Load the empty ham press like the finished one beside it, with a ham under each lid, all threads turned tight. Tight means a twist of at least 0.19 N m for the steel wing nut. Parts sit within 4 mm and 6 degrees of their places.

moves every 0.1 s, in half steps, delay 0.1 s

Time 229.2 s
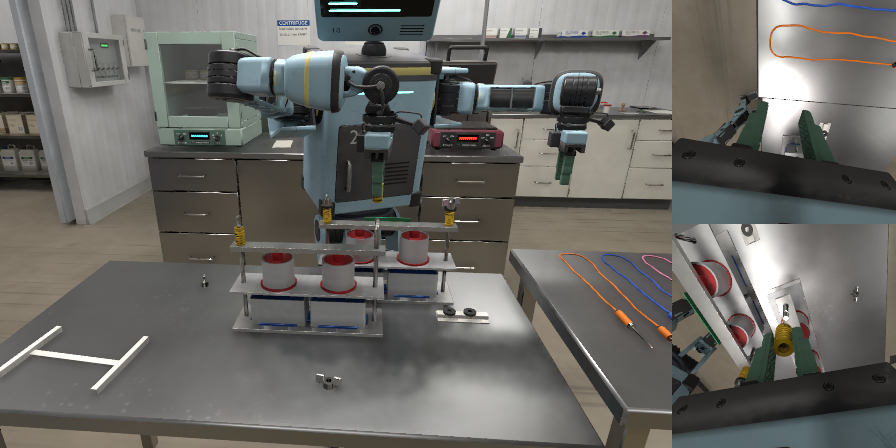C521 R519567475501600500483500401021e443510490 L639574523500600500480500402038e662529595

hold
hold
hold
R500514500
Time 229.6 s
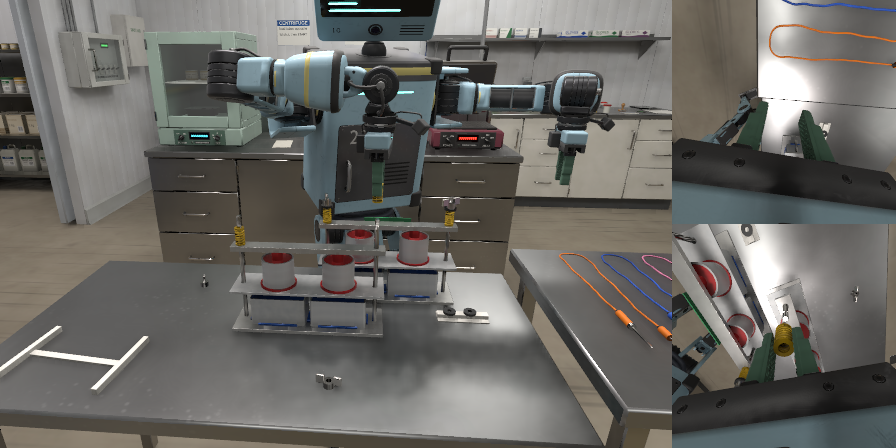C521 R519567475501600500483501401021e443510490 L639574523500600500480500402038e662529595

R502530498
R501534496
R502526498
R502514500
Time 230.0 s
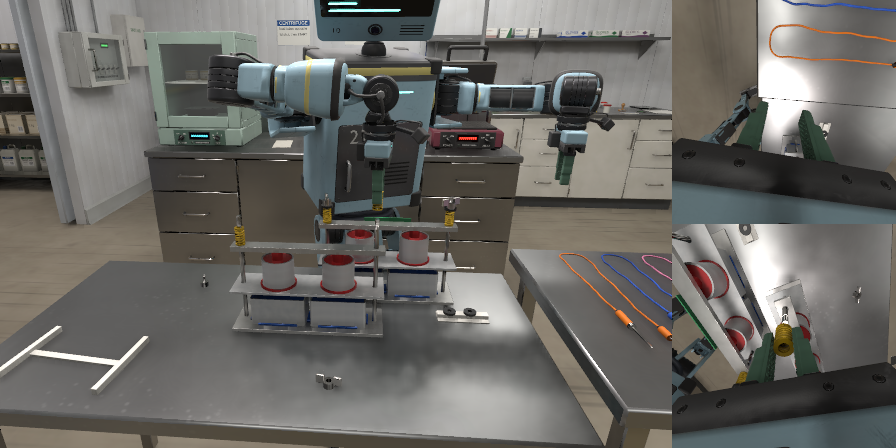C521 R519572475501600501483501401021e443512489 L639574523500600500480500402038e662529595

R500504500
hold
hold
R500500500
R500504500
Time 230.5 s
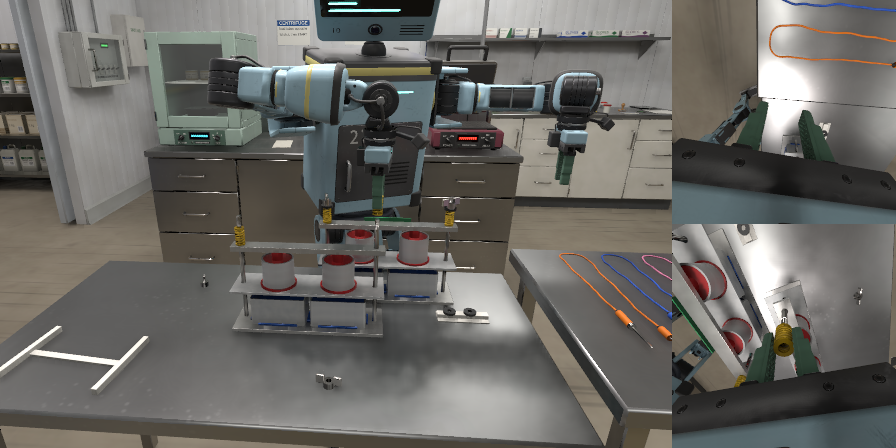C521 R519574474501600500483500401021e443513489 L639574523500600500480500402038e662529595

R500508500498500500500
R500512500
R500512500
R500512500
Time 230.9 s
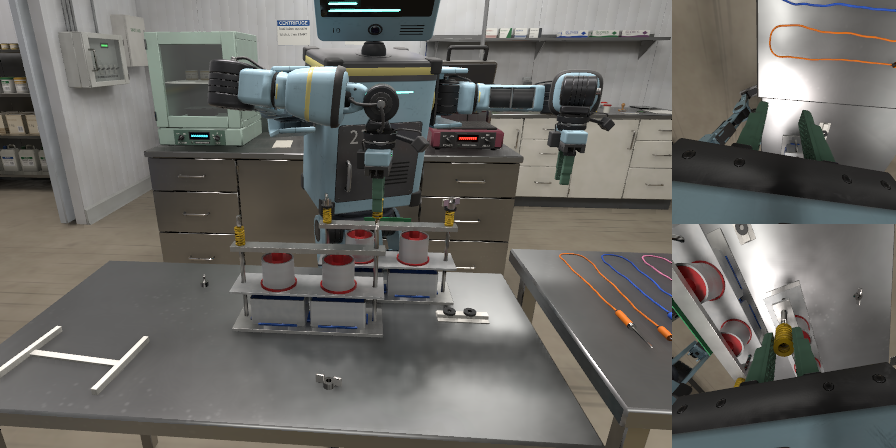C521 R519576474501600500483500401021e443514489 L639574523500600500480500402038e662529595

R500510500
R500510500
R500512500
R500512500
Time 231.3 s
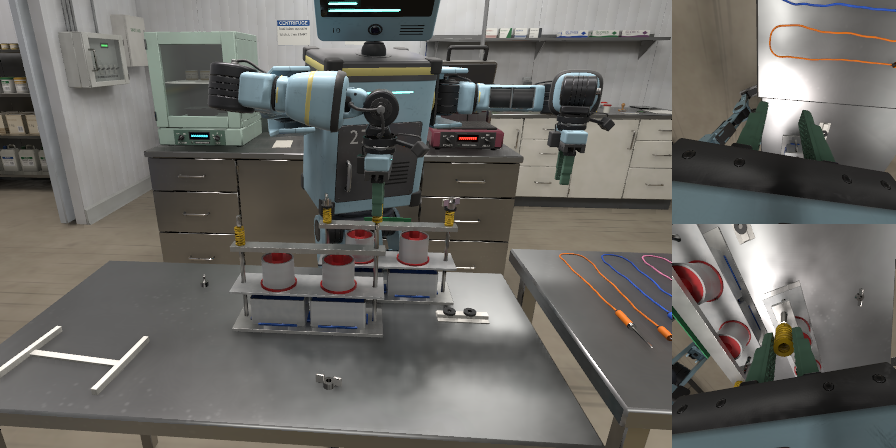C521 R519578474501600500483500401021e443515489 L639574523500600500480500402038e662529595

R500512500
R500510500
R498510500
R500510500
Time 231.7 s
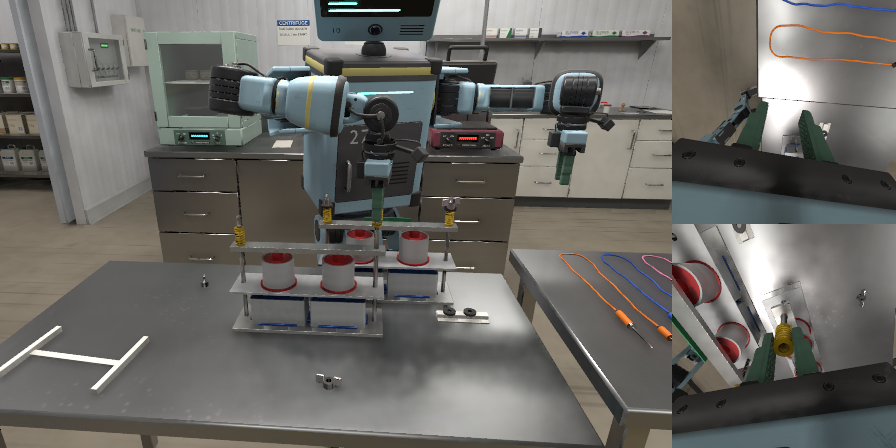C521 R519581474501600499483500401021e444517489 L639574523500600500480500402038e662529595

R500512500
R500512500
R500510500
hold
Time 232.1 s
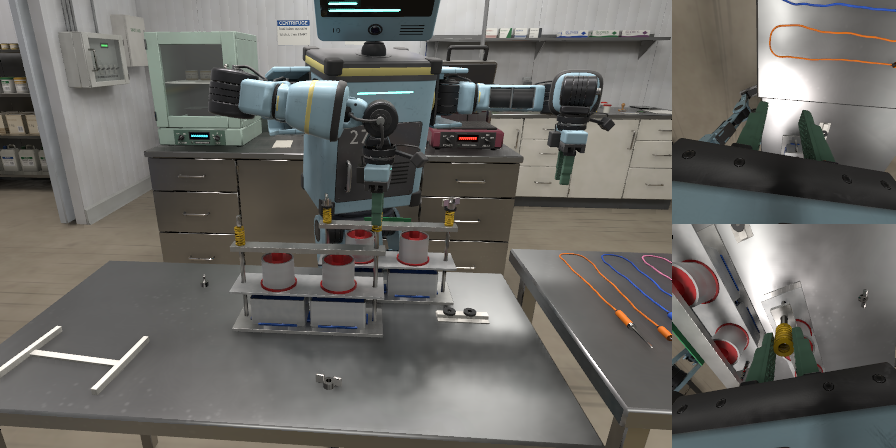C521 R519583474500600500483500401021e444518488 L639574523500600500480500402038e662529595

hold
hold
R500518500e502502500
R500536502e505510497
R500540502e505516497
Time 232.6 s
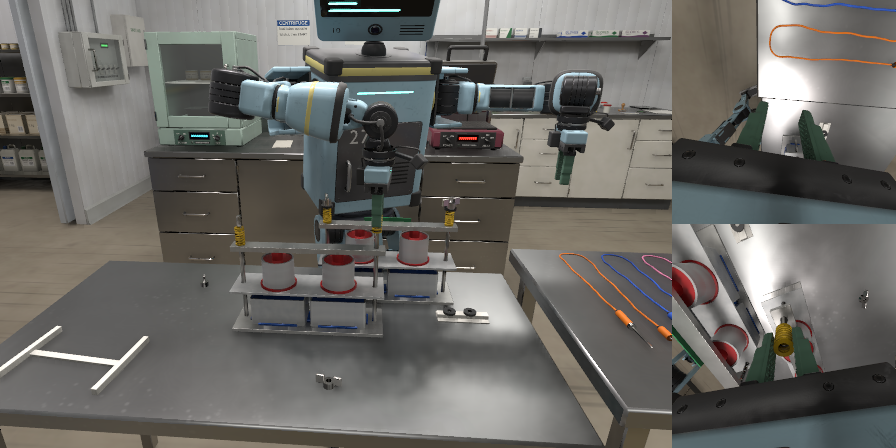C521 R519585474501600499483500401021e444518488 L639574523500600500480500402038e662529595

R500534500
R500522500
R500518502
hold
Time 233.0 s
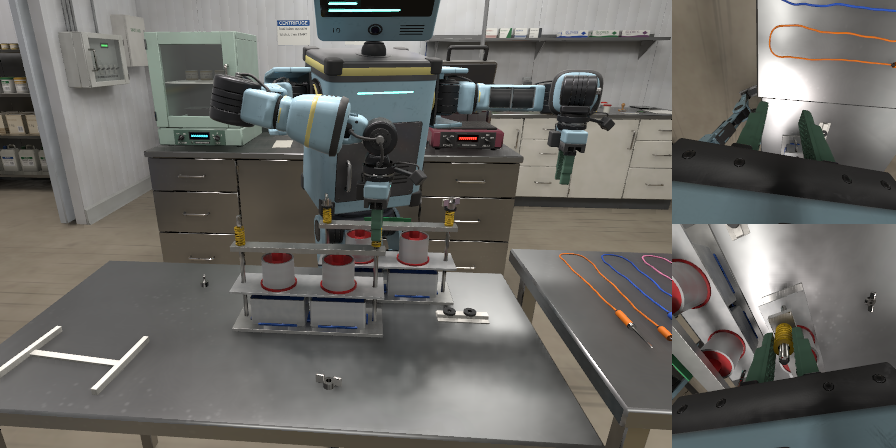C521 R519592474500600500483500401021e445521488 L639574523500600500480500402038e662529595

R500502500
hold
hold
R500500500500500500513
hold
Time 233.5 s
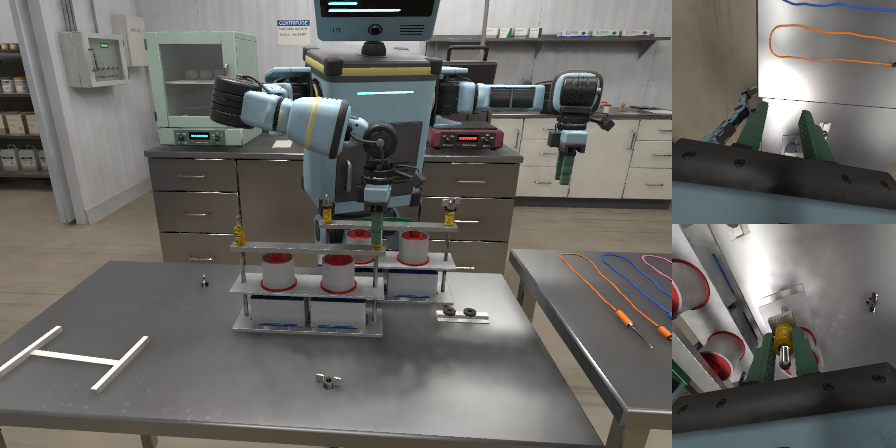C521 R519593474501600499483500401022e445522488 L639574523500600500480500402038e662529595

hold
hold
R500484500
R500454500
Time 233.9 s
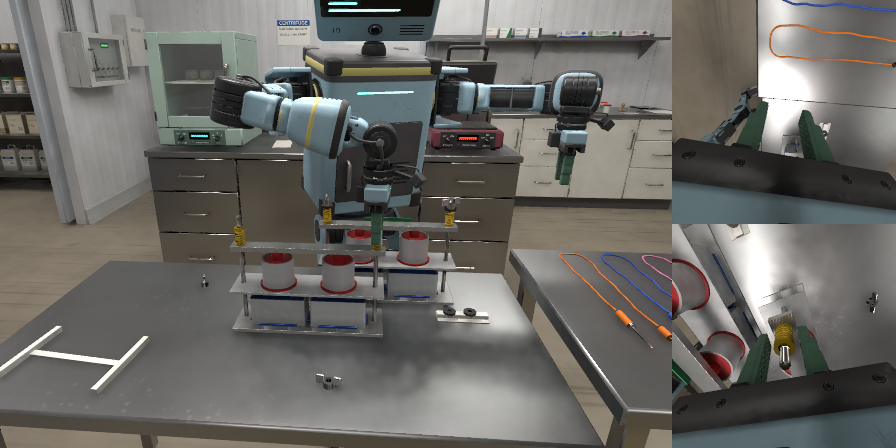C521 R519593474501600499483500401034e445522488 L639574523500600500480500402038e662529595

R500434500
R502430502
R504444501500498500500e503468503
R508470498500496500500
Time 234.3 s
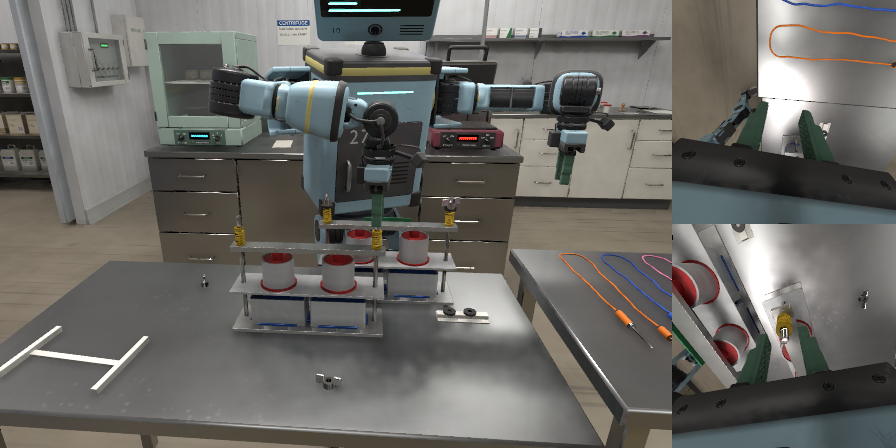C521 R519581475501600499483499401034e444517488 L639574523500600500480500402038e662529595

R516494499500492502500
R528506498500486500500
R547524500500474500500
R566544504500462500500
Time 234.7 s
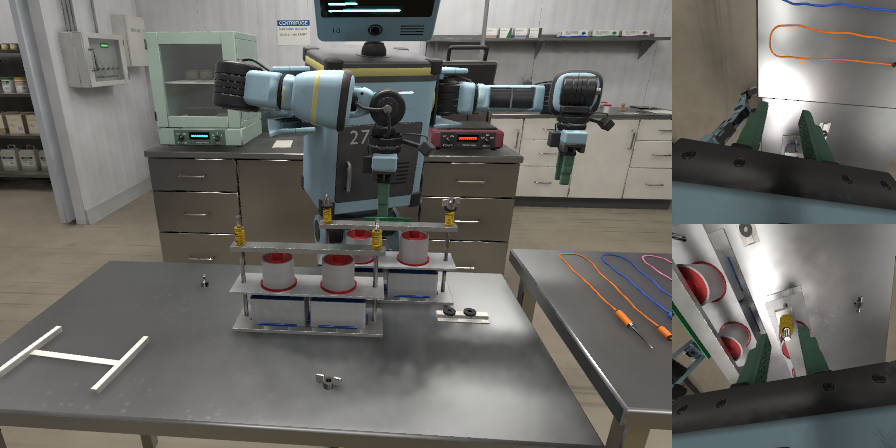C521 R523578474501600499489499401034e447514488 L639574523500600500480500402038e662529595

R573562505500454500505
R571572505500450500500
R567578506500448500500e573540498
R564582504500448500500e572542503
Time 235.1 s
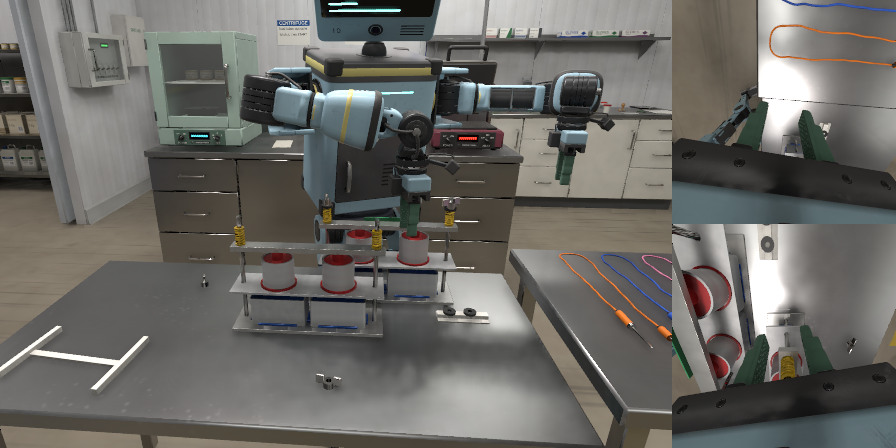C521 R538590475500600500522500402039e462522486 L639574523500600500480500402038e662529595

R561586505500450498500e569550507
R559592510500450500500
R557590510498450498500
R552594515500452498500
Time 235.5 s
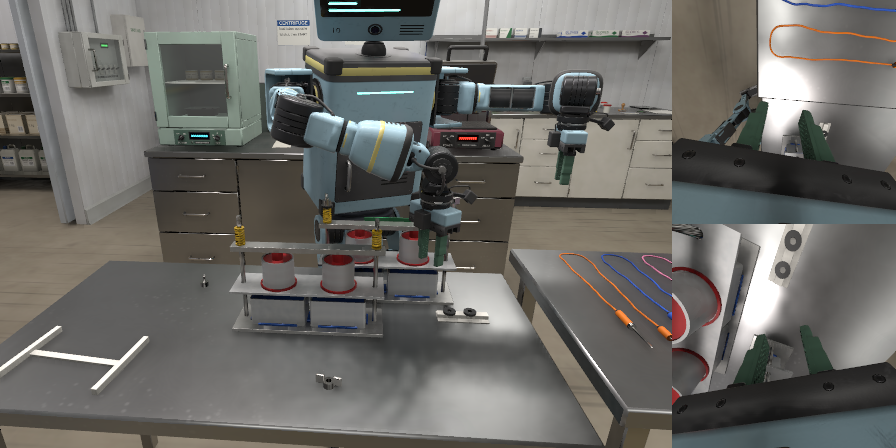C521 R553612477500600500561500421039e482536488 L639574523500600500480500402038e662529595

R545588517500458500500
R539580518500464500500
R531564518500470498500e542536522
R522548516498478498500
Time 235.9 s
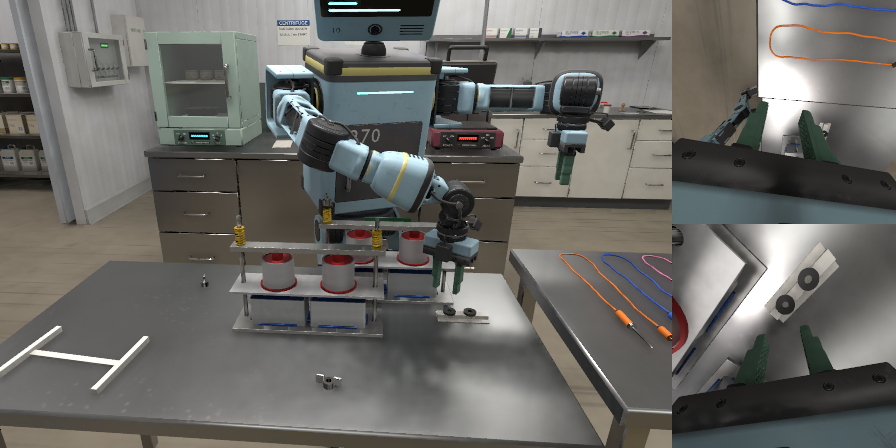C521 R562628480500600501581501441039e491546492 L639574523500600500480500402038e662529595

R512528510498488500500
R505512503500496500500
hold
hold
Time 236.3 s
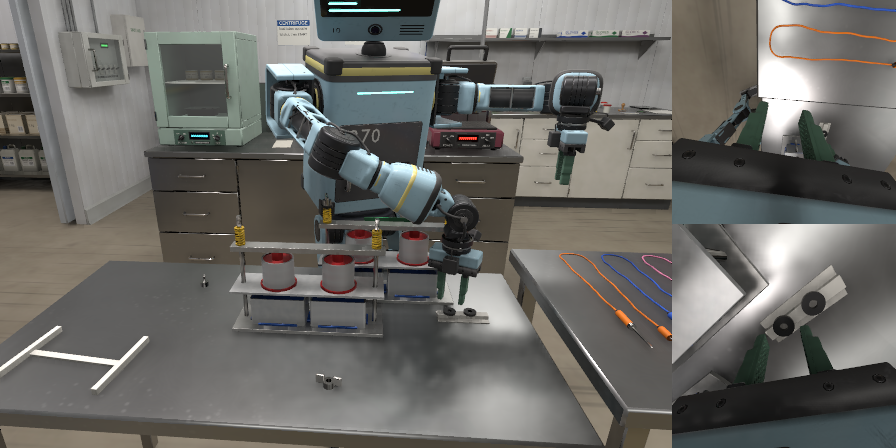C521 R565635482500600500587500450039e496550495 L639574523500600500480500402038e662529595

hold
R500508500
R498518500
R498530502
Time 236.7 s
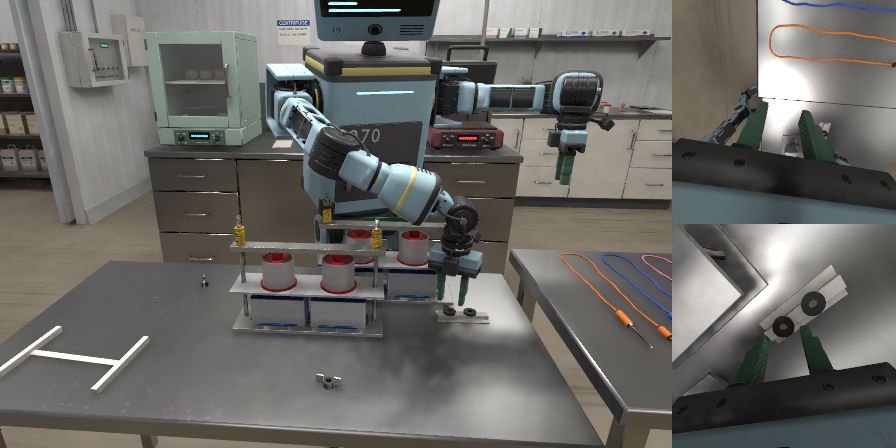C521 R565637482500600500587500450039e496551496 L639574523500600500480500402038e662529595

R500532500
R500528500
R500518500
R500510500
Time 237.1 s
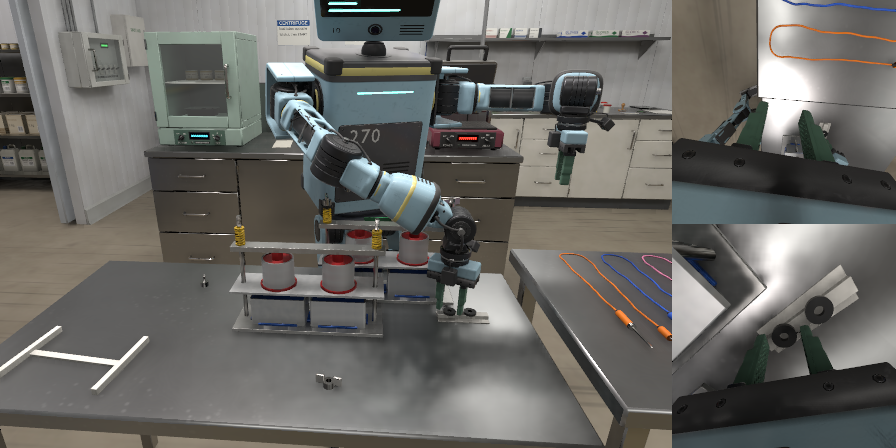C521 R565643482500600500587500450039e497555497 L639574523500600500480500402038e662529595

hold
hold
R500500500500500500478
hold
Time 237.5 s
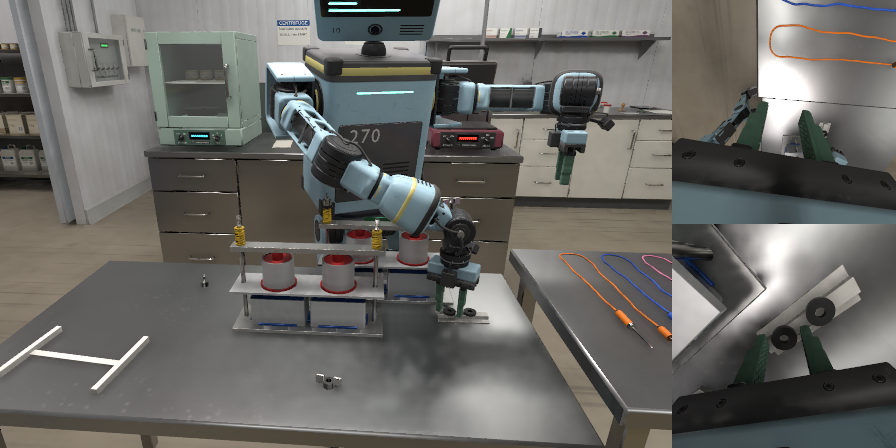C521 R565644482500600500587500450039e497555498 L639574523500600500480500402038e662529595

hold
hold
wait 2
R500472500
R498442498
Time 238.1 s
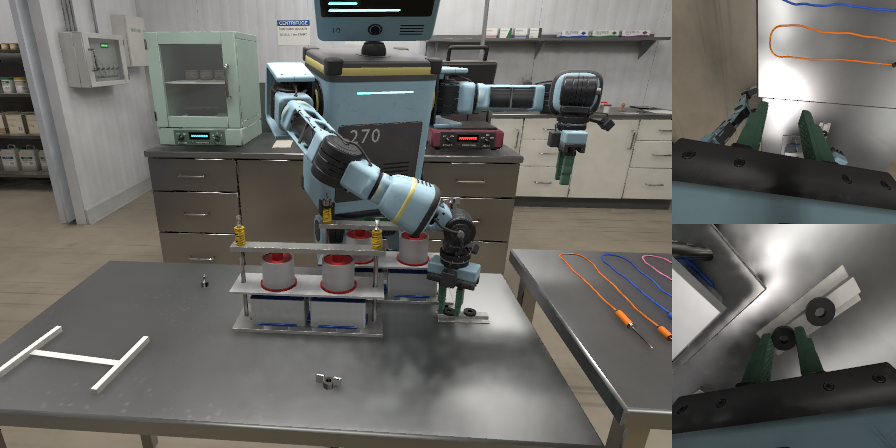C521 R565644482500600500587500450027e497555498 L639574523500600500480500402038e662529595

R492418493500498500500e478444474
R486406491e471436471
R478400482500496500500e463436473
R468406474502492500500e456442475
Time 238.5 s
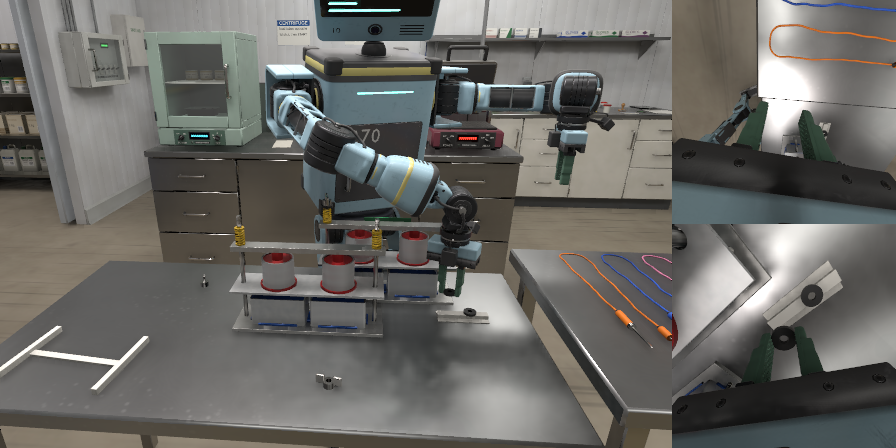C521 R563627481500600500587500451027e492544492 L639574523500600500480500402038e662529595

R453412463502490502500
R442420458500488502500
R436424451500488500500
R432430449500486500500
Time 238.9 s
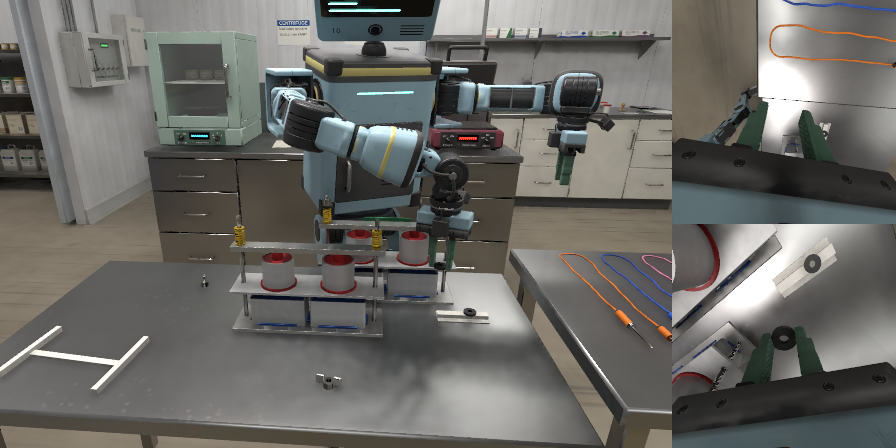C521 R553608474500600500590500457027e480533487 L639574523500600500480500402038e662529595

R423440449500486500500
R418448450500486500500e428468497
R411460458500486502500e424472500
R409470467500486502500e423480503
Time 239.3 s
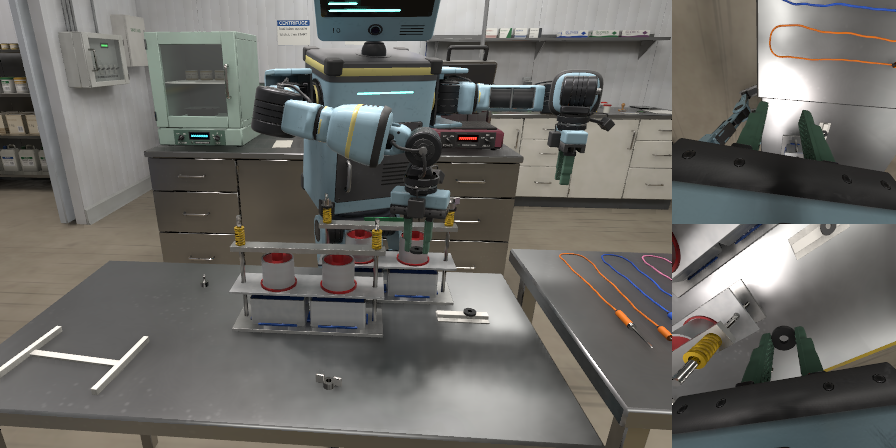C521 R537594463501600500594499467027e464525486 L639574523500600500480500402038e662529595

R409484479502488502500e422492507
R419482485500490500500e427492512
R435486492500494500500e441492511
R452496496500496500500
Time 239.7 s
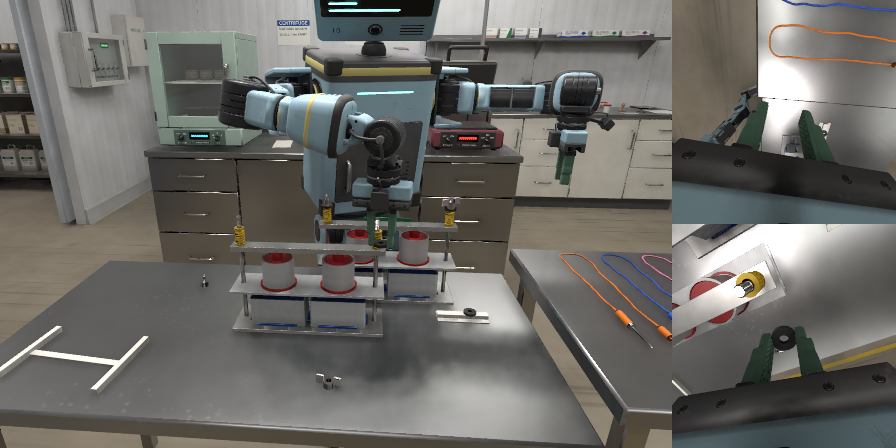C521 R518588457501600500597499476027e447522487 L639573523500600500480500402038e662529595

R475498499
hold
hold
hold
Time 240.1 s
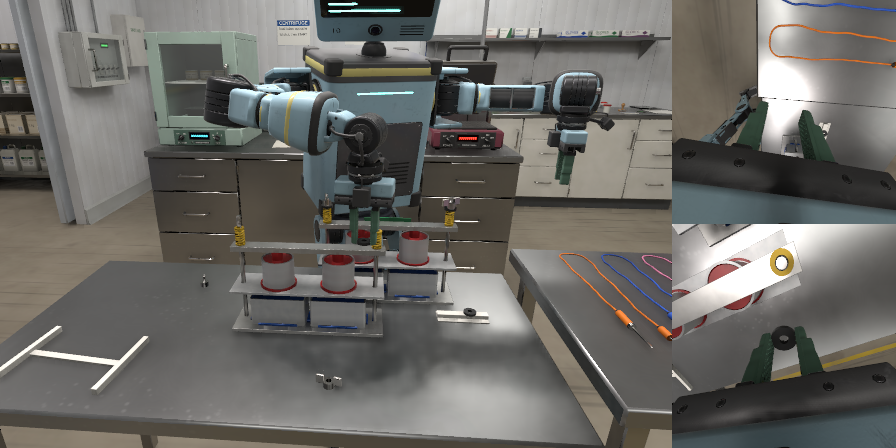C521 R511587457501600500598499478027e441522488 L639574523500600500480500402038e662529595

B500500499
B499502492
B498505477
R500500500 B498510461
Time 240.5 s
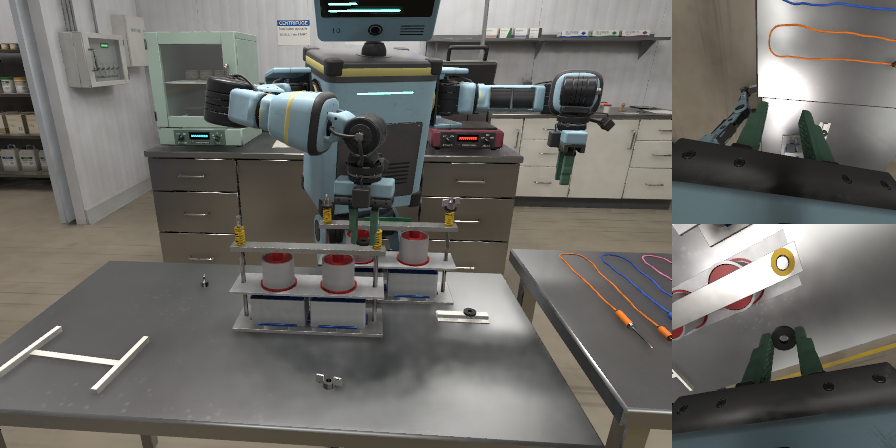C521 R510588457500600500597499477027e441522489 L638574522500600500480500402038e662529594

B497513448
B496515439
B496517433
B496517431
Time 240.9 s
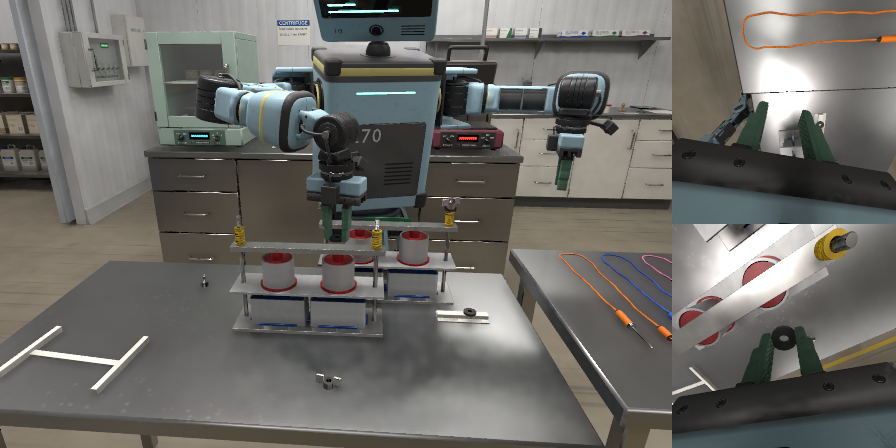C521 R495588463500600500593499463027e430522505 L631574509500600500465500406038e665529576

B496516433
B496515440
B497512451
B498509464
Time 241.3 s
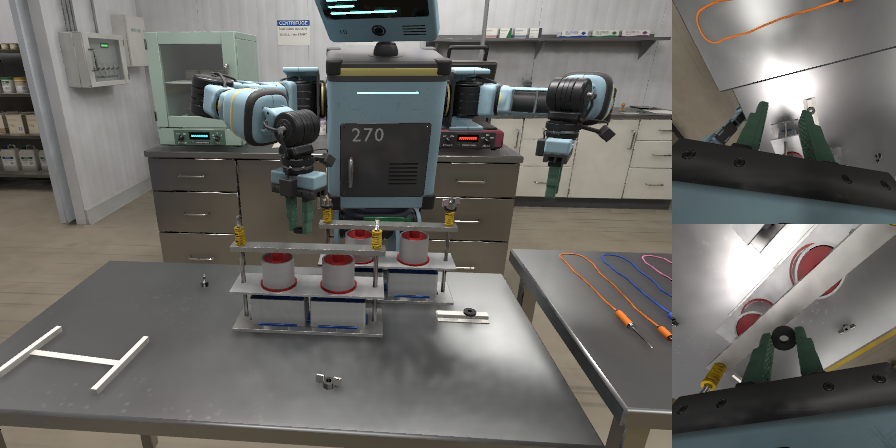C521 R474588476501600499582499443027e420522533 L617574491500600500446500416038e664529547

B499505480
hold
hold
hold
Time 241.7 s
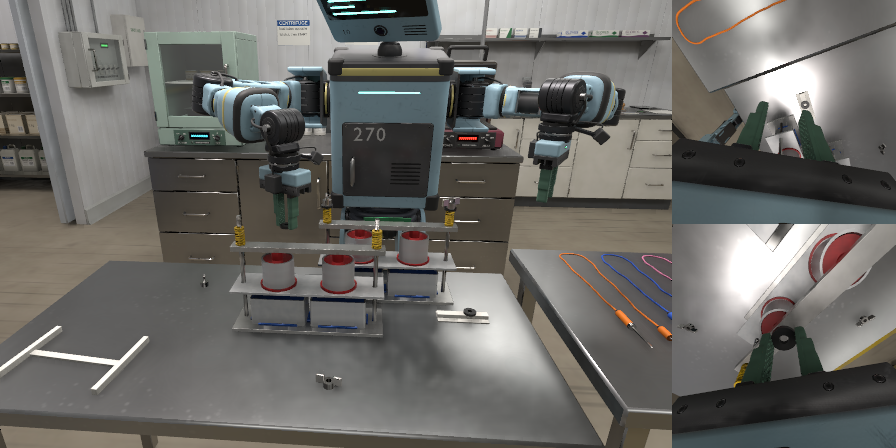C521 R469588480500600500579499439027e419522537 L613574487500600500441500419038e664529543

hold
hold
R498478500
R496460501
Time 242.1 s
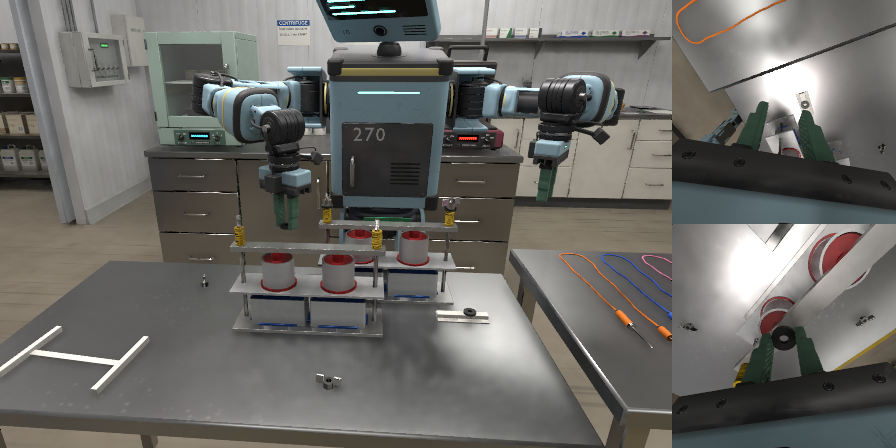C521 R469588480500600500580499439027e419522537 L613574487500600500442500419038e664529543

R490458500500498500500
R475470499500496500500
R446474497500492500500
R420478499502488500500
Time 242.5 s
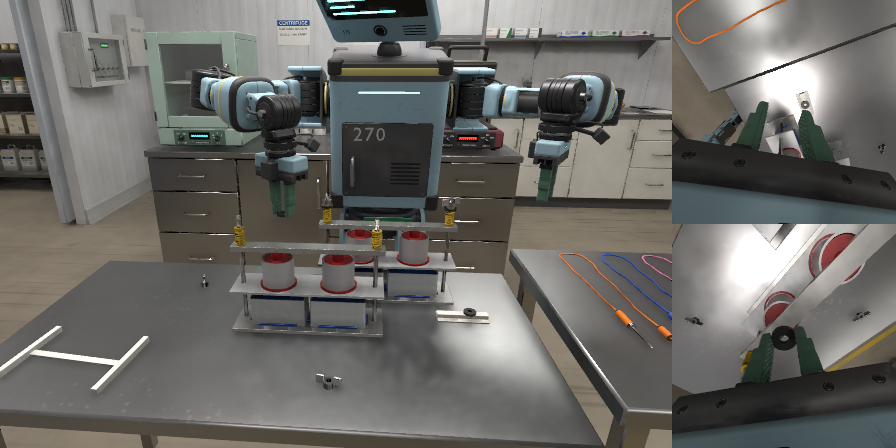C521 R467580480500600499580499441027e417519539 L613574487500600500442500419038e664529543

R412486499502488500500e465496534
R418496500500490502500e472498531
R438504497500492502500e480504523
R456508497500494500500e487504515
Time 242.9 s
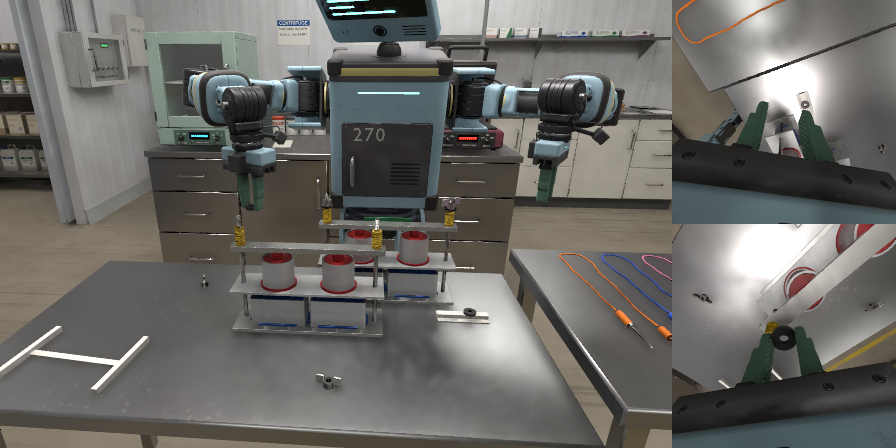C521 R449577480500600500585500448027e410519546 L613574487500600500442500419038e664530543

R477512499500496500500
hold
hold
hold
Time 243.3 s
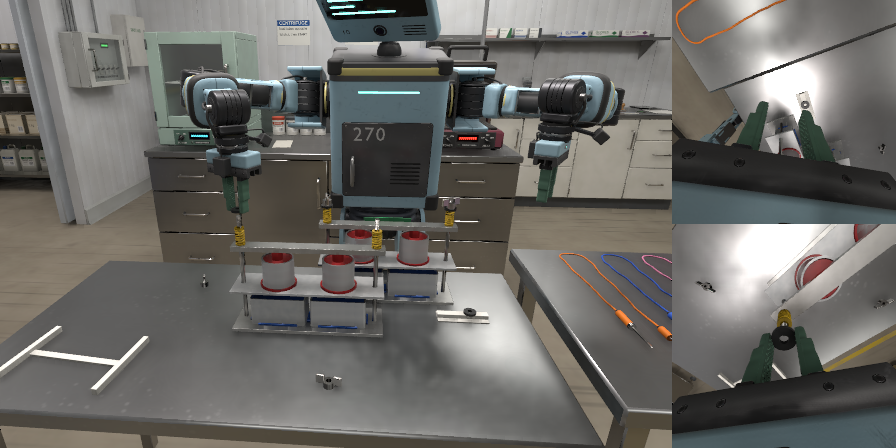C521 R443578479500600500587500450027e408519548 L613574487500600500442500419038e664529543

hold
R500500500
R500502500
R500506500
R500510500
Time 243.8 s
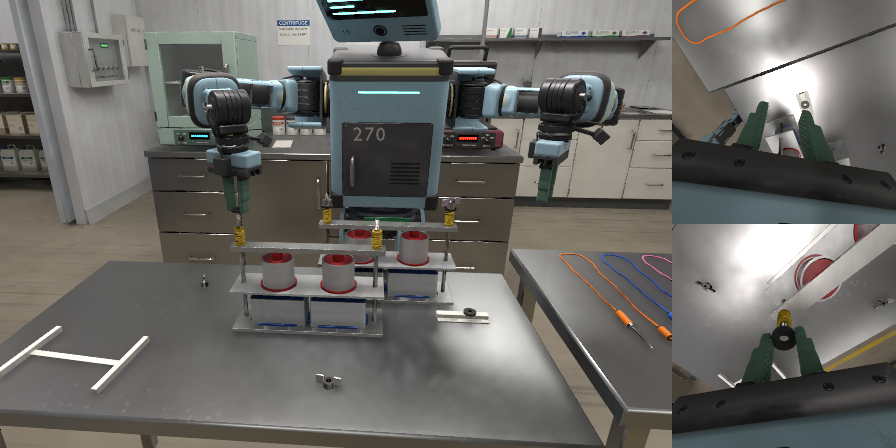C521 R443578479500600500587500450027e408519548 L613574487500600500442500419038e664529543

R500512500
R500512500
R500512500
R500512500
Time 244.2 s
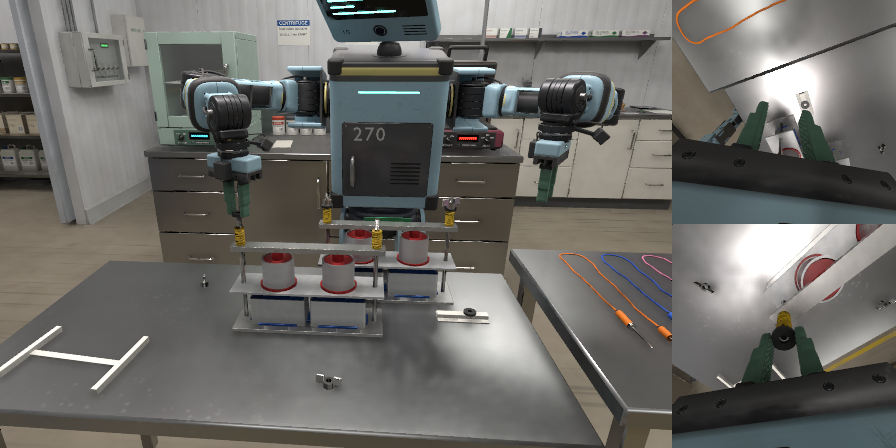C521 R443581479500600500587500450027e408520548 L613574487500600500442500419038e664529543

R500512500
R500510500
R500510500
R500512500
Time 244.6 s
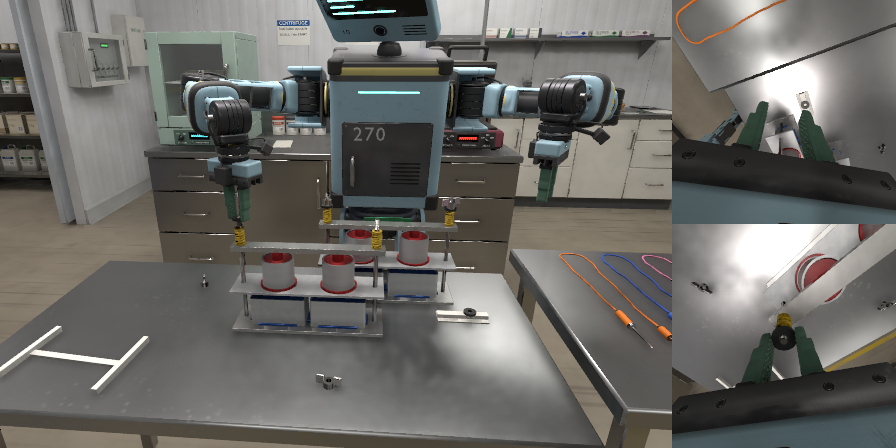C521 R443583479500600500587500450027e408521548 L613574487500600500442500419038e664529543

R500512500
R500512500
R500512500
R500510500
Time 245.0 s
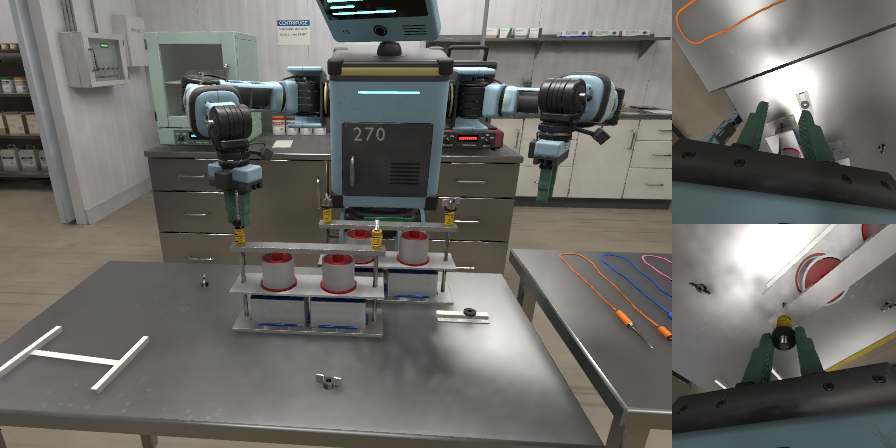C521 R443586479500600500587500450027e408523548 L613574487500600500442500419038e664529543

R500510500
R500508500
hold
hold
